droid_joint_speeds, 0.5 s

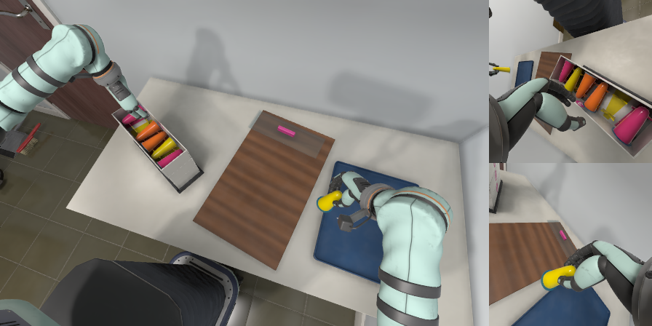R joints 34 55 -10 90 100 -94 25, 522 -338 243, -13 13 -98, 91 41 -7, 18, tips 13 24 104, 18 54 105, 3 55 105. L joints 59 49 -37 80 122 -116 -47, 538 251 253, 33 25 -91, 41 83 38, 33, tips 13 -16 105, 18 -62 106, 3 -62 105. Torso joints 323. Base. Camera 304 -234 760, 36 22 -91, 43 -90 -5

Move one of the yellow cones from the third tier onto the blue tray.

[-0.31, -0.01, 0.30, -0.19, -0.23, 0.27, -0.70, 0.97, 0.000, 0.000, 0.000, 0.000, 0.000, 0.000, 0.000, 0.000, 0.000, 0.08, 0.00, -0.19, -0.31, -0.21, -0.13, 0.06, 0.59, 0.000, 0.000, 0.000, 0.000, 0.000, 0.000, 0.000, 0.000, 0.000, 0.001, 0.000, 0.000, 0.000]
